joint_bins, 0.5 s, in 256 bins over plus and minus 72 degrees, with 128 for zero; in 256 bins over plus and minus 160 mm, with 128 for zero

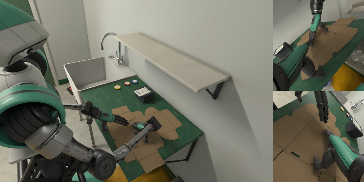R joints 30 22 -26 71 60 -80 -75, 484 -165 -4, 2 -11 -99, 5 99 -11, 96, tips 15 16 107, 26 149 89, 2 158 95, -18 146 96, -39 124 84. L joints -7 16 -42 115 -6 -52 29, 343 -37 19, 11 -20 -97, -91 37 -18, 96, tips 16 -16 107, 27 -143 97, 4 -153 102, -17 -145 97, -38 -123 85. Torso joints 370. Base. Camera 99 -642 807, 45 67 -59, 84 -53 5

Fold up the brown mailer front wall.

128 128 128 127 128 128 128 255 128 128 128 128 128 128 128 128 128 128 128 128 128 128 128 132 128 128 120 135 131 125 255 128 128 128 128 128 128 128 128 128 128 128 128 128 128 128 128 128 128 128
